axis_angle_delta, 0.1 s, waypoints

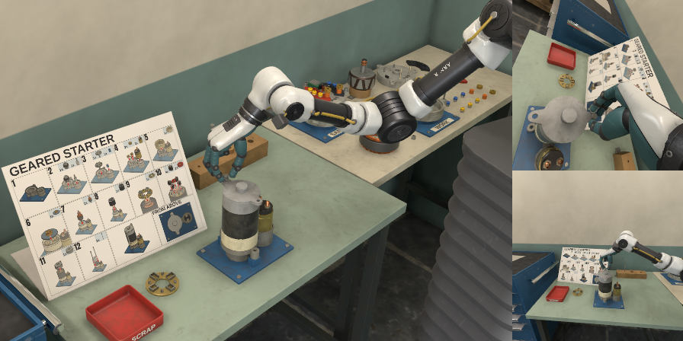R 552 -406 208, 0 1 -100, 98 -20 0, 14, tips 15 33 124, 24 62 126, 6 61 125, -10 41 60, -22 40 55. Base. Camera 1203 754 1107, -44 -70 -56, -86 50 5

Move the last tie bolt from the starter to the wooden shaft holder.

position: 0.1 0.2 0.0; rotation: 0.00 0.01 -1.00 50.6; gripper: 1.4; thumb: 0.0 -0.1 0.1; index: 0.0 0.0 0.0; middle: 0.0 0.0 0.1; ring: 0.0 0.0 0.3; little: 0.0 -0.1 0.4
base: 0.0 0.0 0.0
